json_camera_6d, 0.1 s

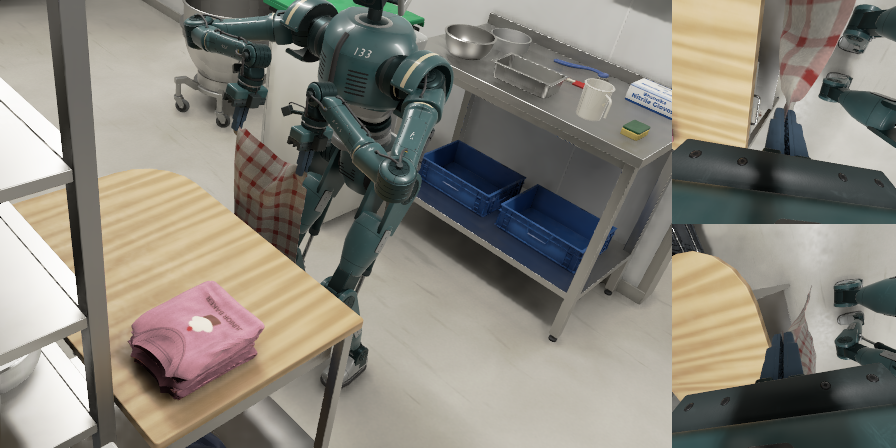R -273 -273 1893, -32 80 50, 68 -17 71, 2. L -88 -138 1758, -26 85 47, 68 -18 71, 3. Base. Camera 1892, 14 -80 -58
{"right": {"position": [-0.273, -0.273, 1.893], "rotation": [-0.655, -0.574, 0.491, 0.682, -0.171, 0.711], "gripper": 0.002}, "left": {"position": [-0.088, -0.138, 1.758], "rotation": [-0.685, -0.501, 0.529, 0.681, -0.183, 0.709], "gripper": 0.003}, "base": [0.000, 0.000, 0.000]}

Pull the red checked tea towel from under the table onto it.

{"right": {"position": [-0.273, -0.273, 1.893], "rotation": [-0.655, -0.574, 0.491, 0.682, -0.170, 0.711], "gripper": 0.000}, "left": {"position": [-0.088, -0.138, 1.757], "rotation": [-0.686, -0.500, 0.529, 0.681, -0.183, 0.710], "gripper": 0.000}, "base": [0.000, 0.000, 0.000]}
